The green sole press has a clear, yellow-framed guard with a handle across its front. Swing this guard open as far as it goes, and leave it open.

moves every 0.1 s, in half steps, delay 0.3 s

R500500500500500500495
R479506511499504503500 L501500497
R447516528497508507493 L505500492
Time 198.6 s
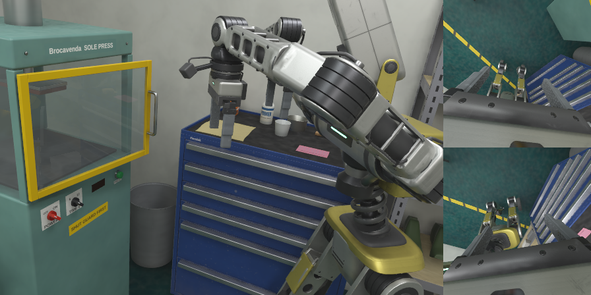C522 R545569504500600500480500598110e541534573 L505570444500600500480500598110e544527385

R422522546496512509500 L506500491
R413522556497514511494 L507498489
R410520560498514513500 L509498488502500499500
R409520563500514512493 L509500488
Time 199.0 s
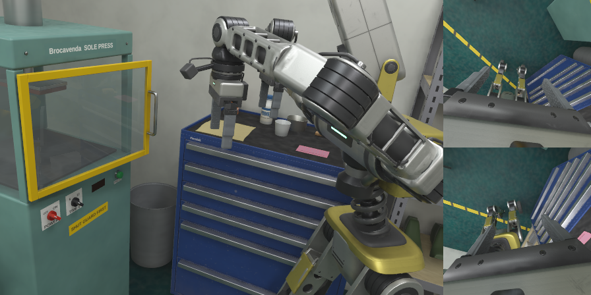C522 R537571508497600499484501599098e542538576 L506570443500600500480500598110e544527384

R410518567500514512500 L508500486
R412514571498514513493 L508500486501500502500
R414512574498514513500 L509500488
R414510574500514512492 L509500488502500499500
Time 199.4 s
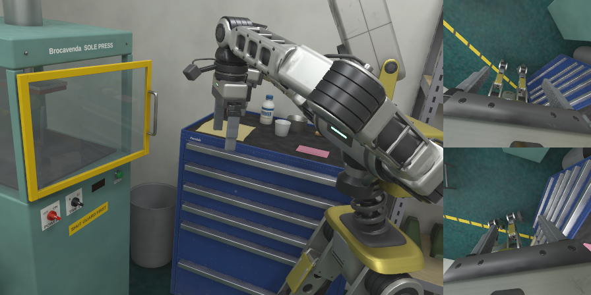C522 R518575521489599498494501600085e547550583 L508569441500600501480499598110e545527381

R415510576500512512500 L508498486
R416508577500512512492 L509500485502500499500
R420506580502512511500 L509500485
R420506580502512511490e502496499 L509500485
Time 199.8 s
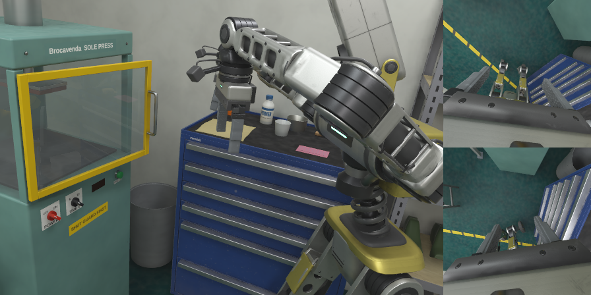C522 R500578537481598498504502600070e552556586 L509569438500600502480498598110e547528377

R421504582502512511500 L511500484
R422502583502512511500 L512498481503498501500
R422504583502512511500 L512498481
R422504583503512512500 L512498478
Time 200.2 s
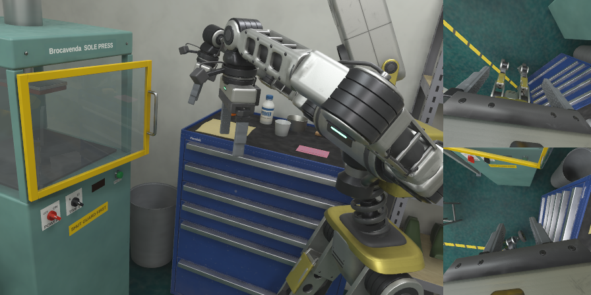C522 R482580554474597501513503599052e553558587 L511569434500600503480497598110e549529373

R430508576506512513500 L515498474502500499500
R439512561507512512500 L517498471
R458510538508508509500 L514500477502500499500
R479504515
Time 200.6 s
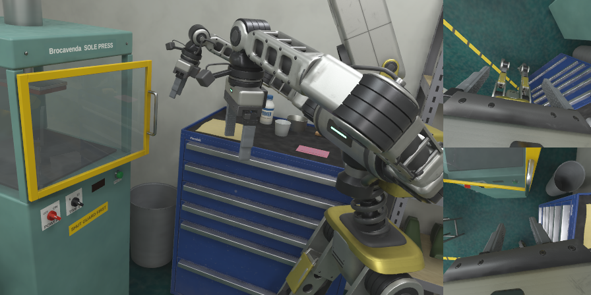C522 R466581572468594505522503598052e550557585 L514569430500600504479496598110e552529369

L502500499500500500500
hold
hold
hold
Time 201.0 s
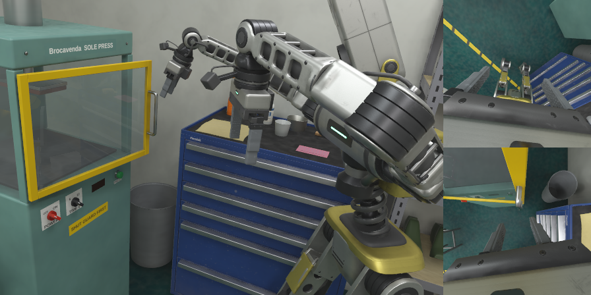C522 R459583579464593510526500597052e546556584 L517569426500600505479495598110e555531364

R488512507498500501494
R474526516498502501489
R467534518
R466536517500500500495
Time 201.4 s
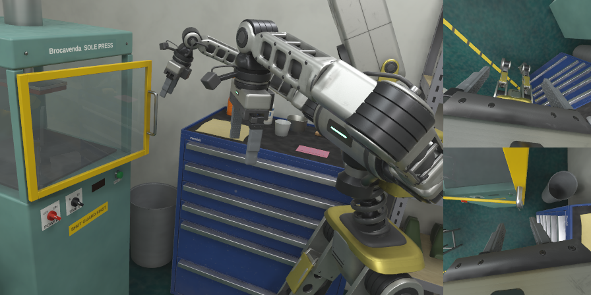C522 R459583579463592510526500597052e546556584 L517569426500600505479495598110e555531364

R468534513
R471530511501502502500
R484518508
hold
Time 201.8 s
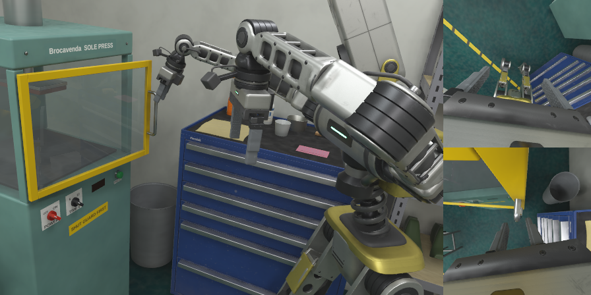C522 R452590583463593510527501596036e543556582 L517569426500600505479495598110e555531364

hold
R500498500500500500464
hold
hold
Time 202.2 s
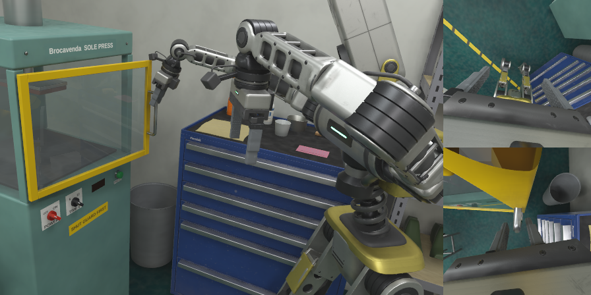C522 R449593584463592510528500596036e540557580 L517569426500600505479495598110e555531364

hold
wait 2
R512500485500502500500
R537500465500506500500
R558500445502510499500
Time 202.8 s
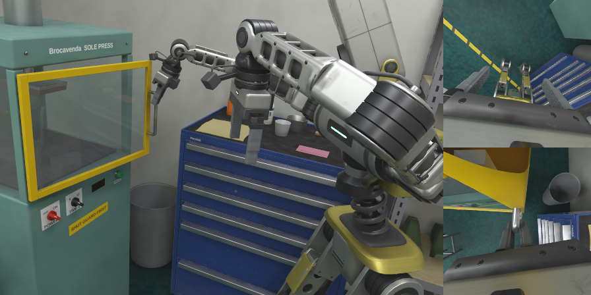C522 R449593585463592510528500596012e540557580 L517569426500600505479495598110e555531364

R570500431501512497500
R572500423501514497500
R572500418501514497500
R567500414501514497500
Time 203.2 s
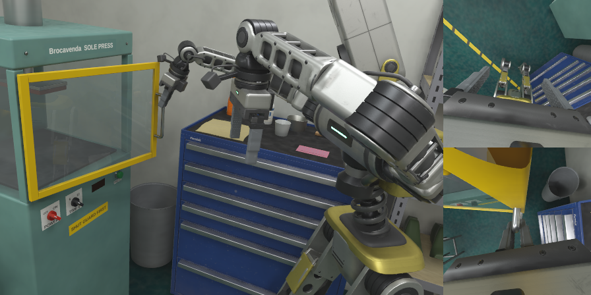C522 R458593577463592513535500594012e546559584 L517569426500600505479495598110e555531364

R562500410499514498500
R558500408499514498500
R554498405499514498500
R550498401501514497500 L499502498
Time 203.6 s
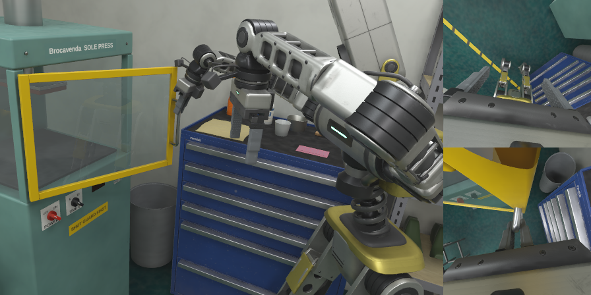C522 R474593561465592518548501588012e552561587 L517569426500600505479495598110e555531364

R546498399501514497500
R540498398499514498500
R535498396499514498500
R529498395500514500500
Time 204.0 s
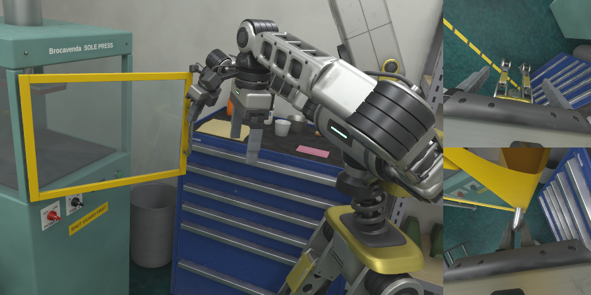C522 R486593541468592522559501581012e548559585 L517569426500600505479495598110e555531364

R524498394500514500500
R518498392500516500500
R514498393499516498500
R508498399499514498500
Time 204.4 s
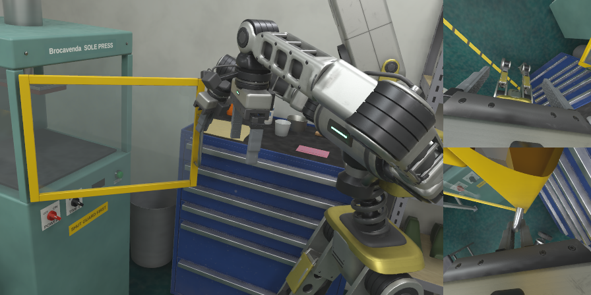C522 R495593520471592526569501573012e534554575 L517569426500600505479495598110e555531364

R503498409500512500500
R499498433500508500500
R495498465
hold
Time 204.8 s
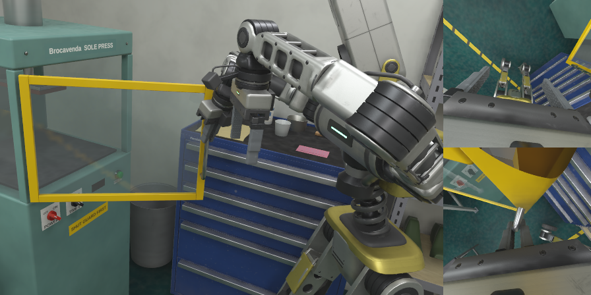C522 R499593496475592530578501562012e516548552 L517569426500600505479495598110e555531364

hold
R493498500
R497500499500500500500
hold
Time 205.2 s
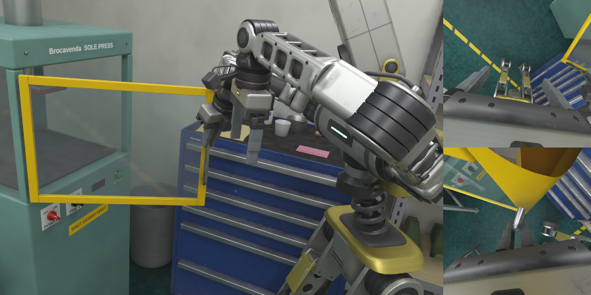C522 R499593492475592531579501561012e514547547 L517569426500600505479495598110e555531364

hold
hold
R500500500
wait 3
R500500500500500500524
hold
hold
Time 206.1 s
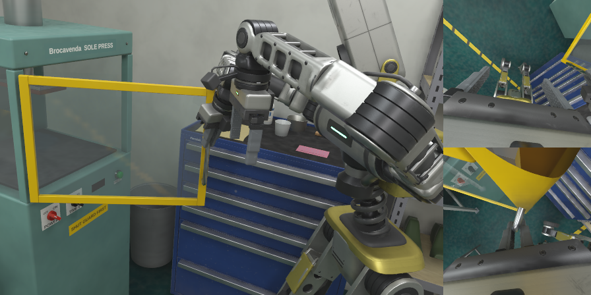C522 R499593492475592531579501561012e514547547 L517569426500600505479495598110e555531364

hold
R501494497
R504472483496498500500e507466493
R505444471488496503500e519436493
R501416467479496508500e536420506
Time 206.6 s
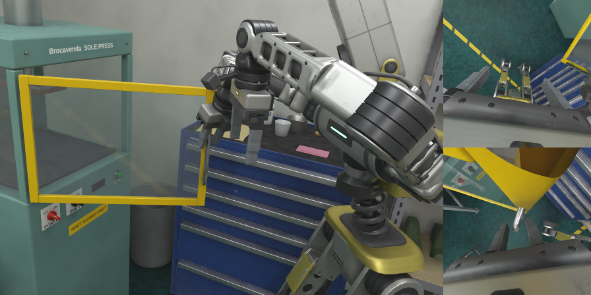C522 R499593492475592531579501561036e514547547 L517569426500600505479495598110e555531364

R493398474472498512500e542432519
R478392488471498513500e537460529
R466394502472498512496e531480535
R455402518472498512500
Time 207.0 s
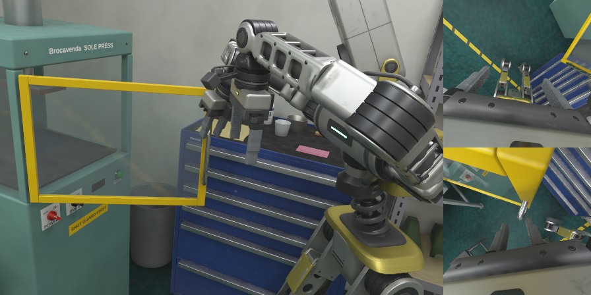C522 R500582487472593522578508562036e518536547 L517569426500600505479495598110e555531364

R447412535474496511483
R435432552474496511500
R427456564477498512485
R423492569479498511500
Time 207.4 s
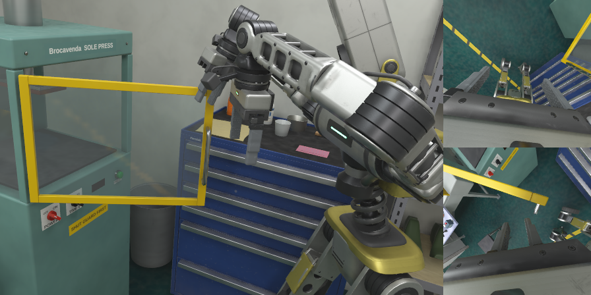C522 R493559487463593502575529559032e526530554 L517569426500600505479495598110e555531364

R427522561479498511500
R438552536482498509500
R455564507487500506500
R480546475492500502500
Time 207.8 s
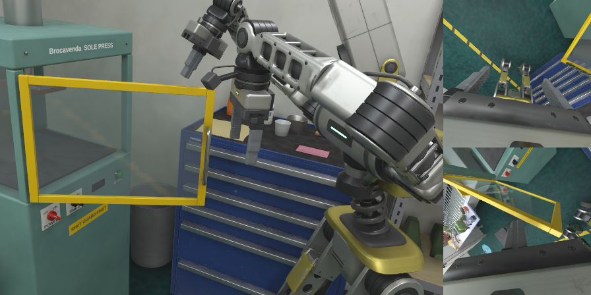C522 R478550500456588484571545554000e530537565 L517569426500600505479495598110e555531364

R499520453494500501500e491494489
R508506429494498499500
R508500410495498496500
R503500395495498496500
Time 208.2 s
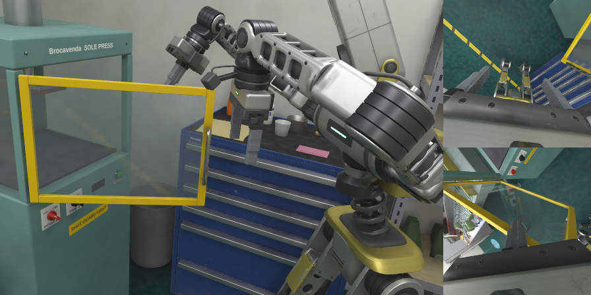C522 R468561502452584474568554550000e531546570 L517569426500600505479495598110e555531364

R497498389492498498500
R493498389491498501500
R486500393490498504500
R479500400490498504500
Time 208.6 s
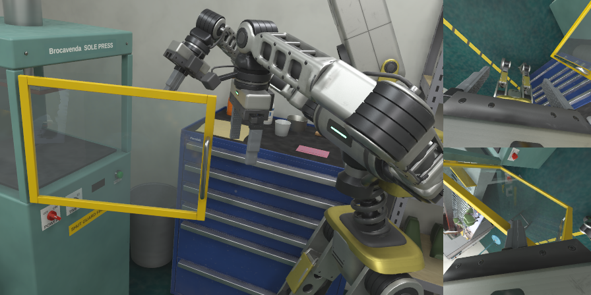C522 R469561484454584471569554548000e524541561 L517569426500600505479495598110e555531364

R473500406491498505500e476490430
R470500413491500508500e482492436
R470498420492500510500
R468498428492500510500
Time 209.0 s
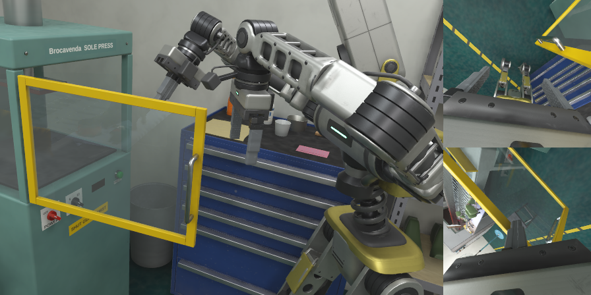C522 R466561461454581464567558545000e516539545 L517569426500600505479495598110e555531364

R465500435493500511500
R465500439495500510500
R466500446495500510500
R468500452495502510500
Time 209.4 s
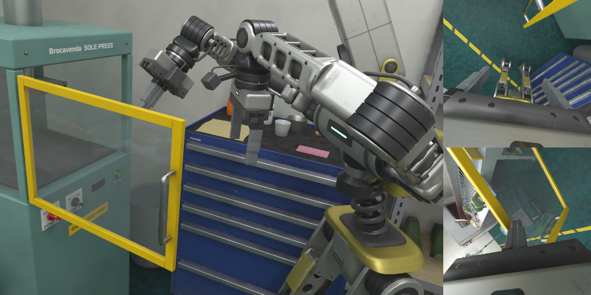C522 R460561443449576460564565542000e512538531 L517569426500600505479495598110e555531364

R469500458496502509500
R471498464498502508500
R474498469498500508500
R479500473498500508500
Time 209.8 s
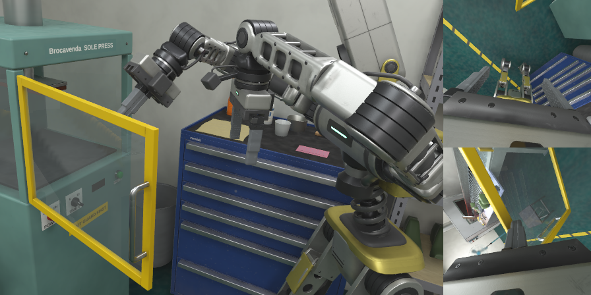C522 R452561431444571457559571539000e511539519 L517569426500600505479495598110e555531364

R479500478498502508500
R482500483
R487500487499500503500
hold
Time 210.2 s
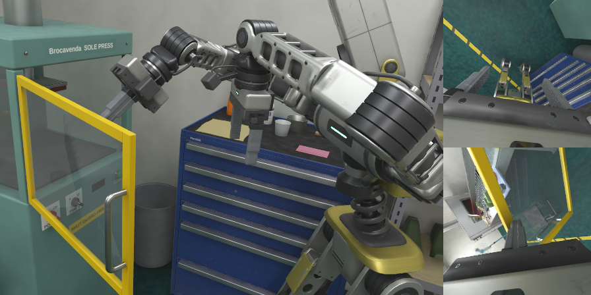C522 R447561424439567457555575538000e511540511 L517569426500600505479495598110e555531364

R499500498
hold
hold
R500500500
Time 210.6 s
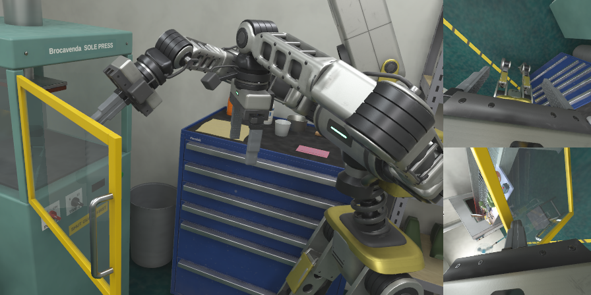C522 R444561421437565457553576537000e511541507 L517569426500600505479495598110e555531364

R496500498
R493500493
R492500491
R492500491
R493500493
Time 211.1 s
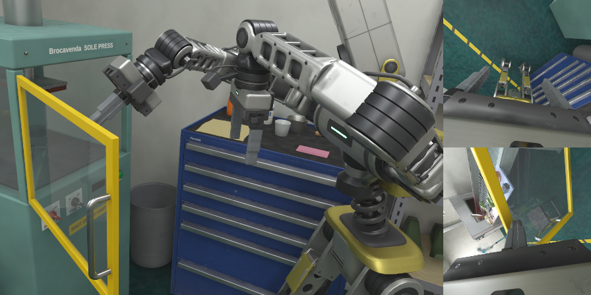C522 R443561420437565457553576537000e511541506 L517569426500600505479495598110e555531364

R500500500
hold
hold
hold
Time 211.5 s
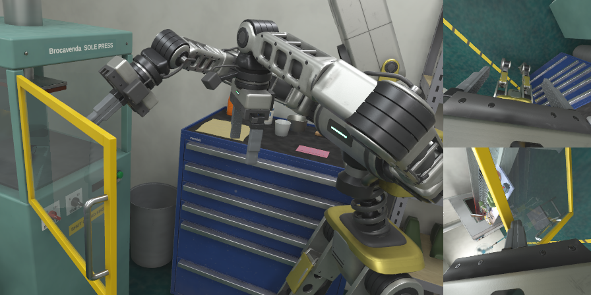C522 R442561419437565457553576537000e511541504 L517569426500600505479495598110e555531364

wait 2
R504498502500500500540
R519484516500500500540
R532468529500500500540
R524434523498500504540
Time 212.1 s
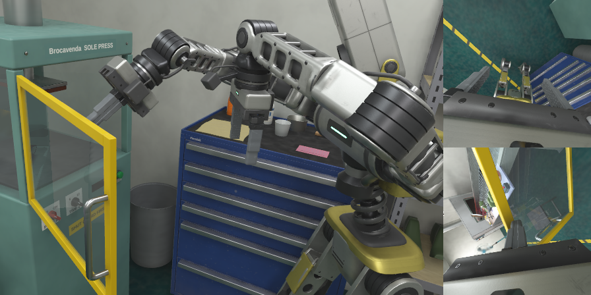C522 R442561419437565456553576537000e511541505 L517569426500600505479495598110e555531364

R515438509500500500540
R506458501500500500540
R500486500500500500530
hold
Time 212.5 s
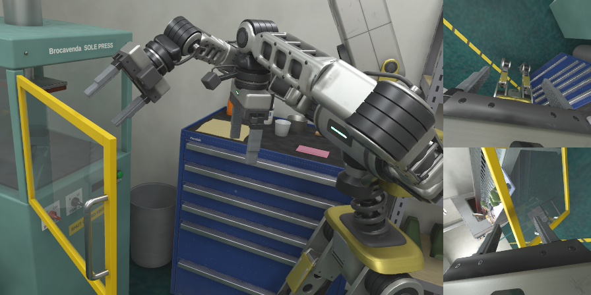C522 R447552424437564456552577537080e512537510 L517569426500600505479495598110e555531364

hold
hold
hold
R500500500
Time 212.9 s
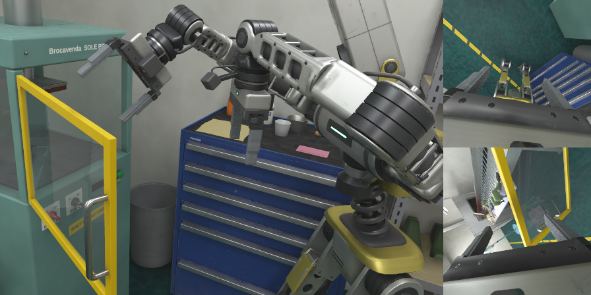C522 R448549424437564456553577537110e513535510 L517569426500600505479495598110e555531364

hold
hold
hold
hold
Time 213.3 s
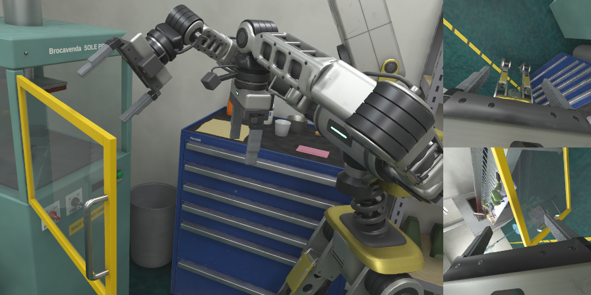C522 R448549424437564456553577537110e513535510 L517569426500600505479495598110e555531364

hold
hold
